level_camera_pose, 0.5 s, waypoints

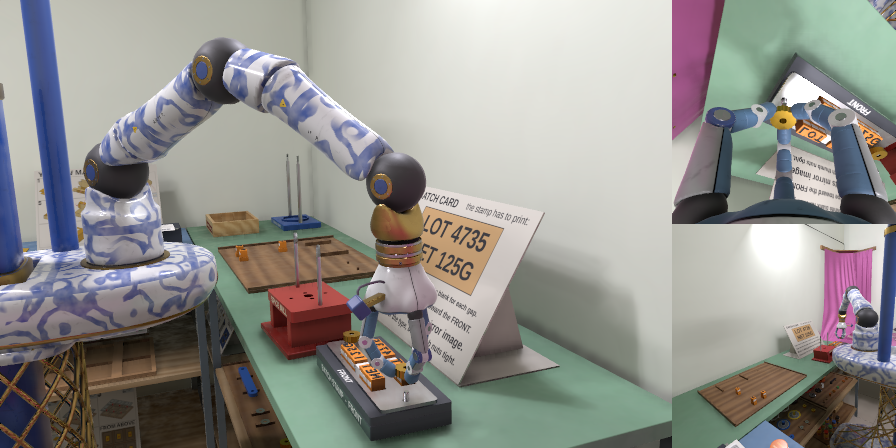R 81 334 716, 3 100 2, -34 -1 94, 21, tips 0 -18 144, 14 9 143, -18 11 145. Base. Camera 422, -1 18 98, 100 3 0
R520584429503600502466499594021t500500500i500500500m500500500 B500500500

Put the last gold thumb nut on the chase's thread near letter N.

R520589429508600503467500594007t499518491i475490484m527485482 B500499500
